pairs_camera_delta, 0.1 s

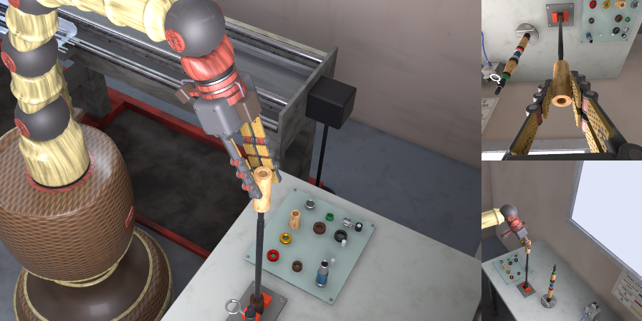R 30 31 942, 33 77 55, 52 -63 57, 28. Camera 1166, 0 -67 -75

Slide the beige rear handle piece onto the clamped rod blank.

position x=+0 y=+16 z=+18 rotation rx=-0.1 ry=+0.0 rz=+0.0 grip=-6
